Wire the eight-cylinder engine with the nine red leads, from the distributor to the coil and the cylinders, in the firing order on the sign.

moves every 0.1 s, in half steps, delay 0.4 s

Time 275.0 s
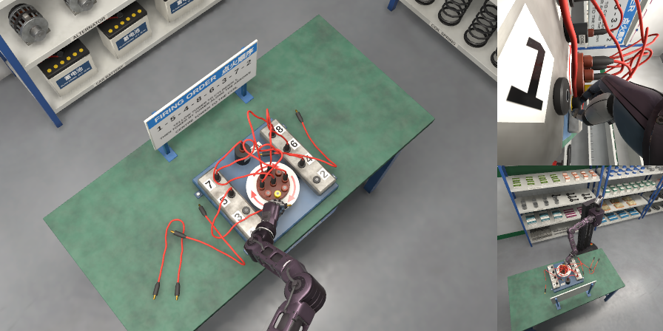C568 R536919380565566537477471593000t513537603i513560605m505537555r492534550l482533545e544851301

Ri501501500
hold
R498502501
R498504501t500500501m500500506r500500504l500500503
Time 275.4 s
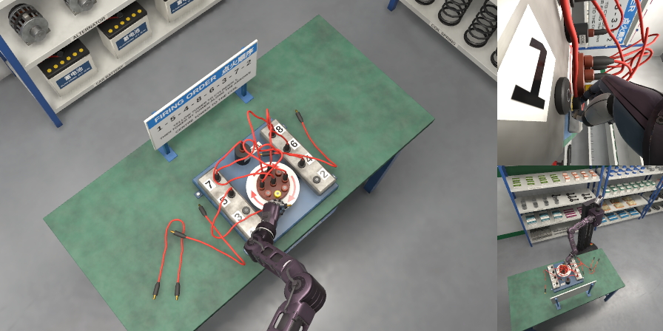C568 R536919380565567537477471593001t513535603i512562605m505537557r492534552l482533547e544851301

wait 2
Rt500501501
Rt501503499i501494499
Rt501508496i501488498m500500498r500500498l500500498
Rt502512494i502485497m500500497
Rt502511495r500500497l501500498
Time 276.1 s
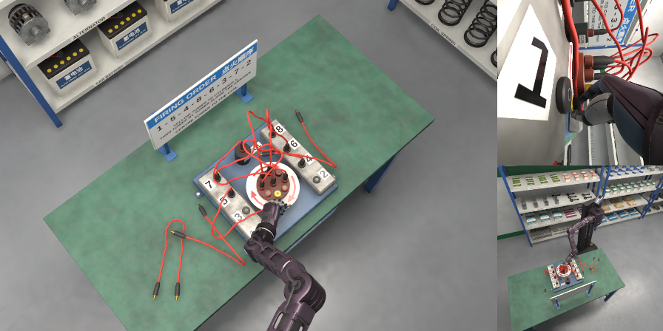C568 R536919380565566537478471593001t512536604i512562605m505536562r492534555l482533550e544851302

Ri502486497m500500497l501501498
Rr500500498
Rm500500497r500500498l500500498
Rr500500498l500500498
R500488500498502501500t504518491i504478493m500500497r500500498
R500464500498504505500t504523487i505473490r500500498l500500498
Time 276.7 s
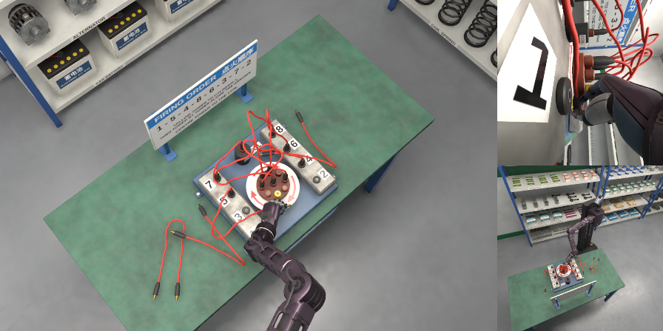C568 R536920380565566537477471593000t512537603i512560605m505536558r492534552l483534547e544851302

R498430501497506512500i505473490m500500498r500501498
R497398499494510520500t503524487m500501498l500501498
R497378497490516531500t507523488
R497372497487522541500t508520489r499501499
R495384498490526551500t510515493i494481492
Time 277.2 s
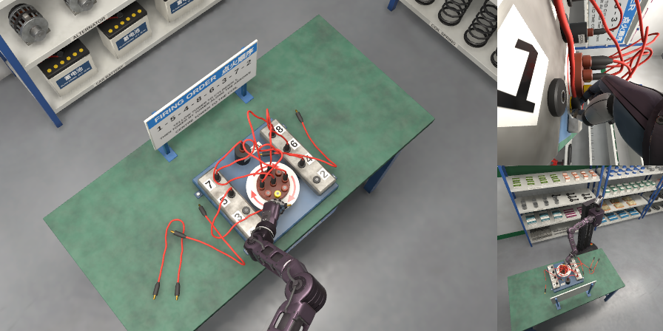C568 R536916380564568535479471594000t512538603i517558605m505536555r492533549l482534544e547849300

R495412498491528554500t510510495i494485494
R497444499494530555500t511513494i495482492r500501499
R499468498498530555500t512517491i499478490
R501482497503532556500t512520490i500477490r500501499
